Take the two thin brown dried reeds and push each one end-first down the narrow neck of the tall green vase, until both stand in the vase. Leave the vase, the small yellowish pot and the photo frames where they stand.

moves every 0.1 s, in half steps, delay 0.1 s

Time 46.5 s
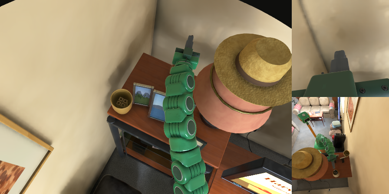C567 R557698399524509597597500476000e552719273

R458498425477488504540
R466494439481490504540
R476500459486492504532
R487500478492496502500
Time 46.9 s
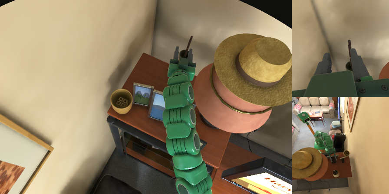C567 R549697386516522596599500484056e554712262

R496500493
hold
hold
hold
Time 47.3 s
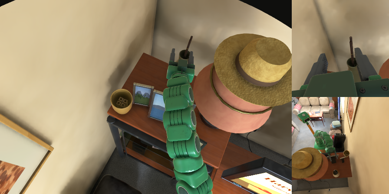C567 R549697385516524596599500484059e553711262

hold
R502498499
hold
hold
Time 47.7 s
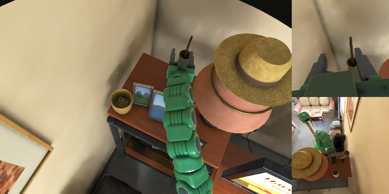C567 R549697385516524596599500484059e553711262

hold
hold
hold
hold
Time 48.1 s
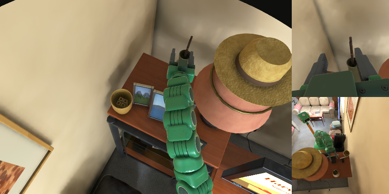C567 R549697385516524596599500484059e553711262

hold
hold
hold
hold
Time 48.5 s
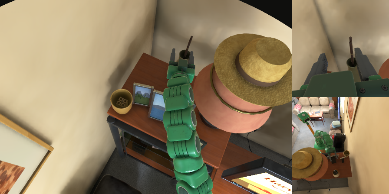C567 R549697385516524596599500484059e553711262

hold
hold
hold
hold
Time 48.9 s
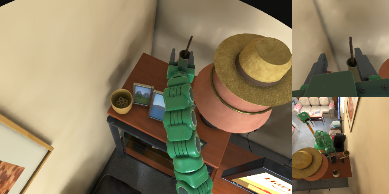C567 R549697385516524596599500484059e553711262

hold
hold
hold
hold
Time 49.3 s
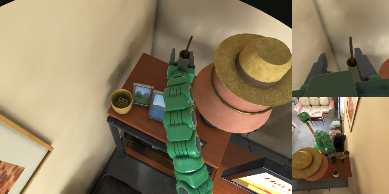C567 R549697385516524596599500484059e553711262

done
